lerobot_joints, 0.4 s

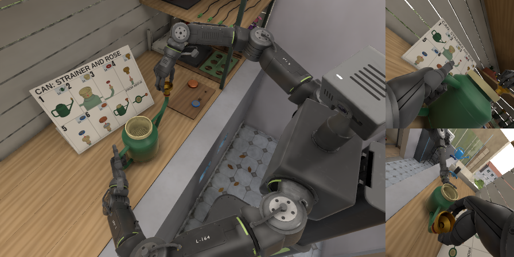R joints 102 27 -97 63 129 -70 -54, 599 -81 234, 0 -1 -100, 7 100 -1, 44, tips 12 12 105, 20 68 106, 5 67 105, -8 34 51, -17 33 46. L joints 71 52 -109 74 43 46 124, 583 181 99, -4 -100 1, -100 4 -1, 0, tips 57 -79 67, 19 -36 49, 4 -35 44, -10 -35 44, -24 -39 54. Torso joints 786. Base. Camera 220 442 834, 24 -54 -81, -85 -51 9
{"right_j1.pos": 102.0, "right_j2.pos": 27.1, "right_j3.pos": -97.2, "right_j4.pos": 63.4, "right_j5.pos": 129.0, "right_j6.pos": -70.5, "right_j7.pos": -54.3, "right_grip.pos": 54, "right_thumb_x.pos": 12.1, "right_thumb_y.pos": 11.6, "right_thumb_z.pos": 104.6, "right_index_x.pos": 20.5, "right_index_y.pos": 68.1, "right_index_z.pos": 105.5, "right_middle_x.pos": 4.9, "right_middle_y.pos": 67.3, "right_middle_z.pos": 105.1, "right_ring_x.pos": -8.0, "right_ring_y.pos": 33.7, "right_ring_z.pos": 51.2, "right_little_x.pos": -17.1, "right_little_y.pos": 32.6, "right_little_z.pos": 46.5, "left_j1.pos": 70.9, "left_j2.pos": 51.8, "left_j3.pos": -108.8, "left_j4.pos": 74.0, "left_j5.pos": 42.9, "left_j6.pos": 45.9, "left_j7.pos": 124.0, "left_grip.pos": 0, "left_thumb_x.pos": 57.1, "left_thumb_y.pos": -79.0, "left_thumb_z.pos": 66.9, "left_index_x.pos": 18.8, "left_index_y.pos": -35.8, "left_index_z.pos": 49.1, "left_middle_x.pos": 4.1, "left_middle_y.pos": -35.3, "left_middle_z.pos": 44.4, "left_ring_x.pos": -10.1, "left_ring_y.pos": -34.9, "left_ring_z.pos": 44.0, "left_little_x.pos": -24.3, "left_little_y.pos": -39.2, "left_little_z.pos": 53.5, "t1.pos": 786.4, "forward.pos": 0.0, "left.pos": 0.0, "turn_left.pos": 0.0}

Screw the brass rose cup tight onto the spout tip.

{"right_j1.pos": 121.2, "right_j2.pos": 30.4, "right_j3.pos": -121.4, "right_j4.pos": 90.6, "right_j5.pos": 101.3, "right_j6.pos": -42.3, "right_j7.pos": 26.3, "right_grip.pos": 37, "right_thumb_x.pos": 12.9, "right_thumb_y.pos": 16.7, "right_thumb_z.pos": 104.4, "right_index_x.pos": 19.4, "right_index_y.pos": 64.9, "right_index_z.pos": 105.2, "right_middle_x.pos": 5.0, "right_middle_y.pos": 64.3, "right_middle_z.pos": 105.1, "right_ring_x.pos": -7.9, "right_ring_y.pos": 34.6, "right_ring_z.pos": 49.1, "right_little_x.pos": -17.4, "right_little_y.pos": 33.7, "right_little_z.pos": 44.3, "left_j1.pos": 71.5, "left_j2.pos": 51.8, "left_j3.pos": -109.4, "left_j4.pos": 74.2, "left_j5.pos": 42.5, "left_j6.pos": 45.3, "left_j7.pos": 125.1, "left_grip.pos": 0, "left_thumb_x.pos": 53.7, "left_thumb_y.pos": -80.7, "left_thumb_z.pos": 67.3, "left_index_x.pos": 19.0, "left_index_y.pos": -37.6, "left_index_z.pos": 47.0, "left_middle_x.pos": 4.1, "left_middle_y.pos": -38.1, "left_middle_z.pos": 43.7, "left_ring_x.pos": -10.2, "left_ring_y.pos": -36.3, "left_ring_z.pos": 42.2, "left_little_x.pos": -24.5, "left_little_y.pos": -39.8, "left_little_z.pos": 52.1, "t1.pos": 785.7, "forward.pos": 0.0, "left.pos": -0.1, "turn_left.pos": 0.0}
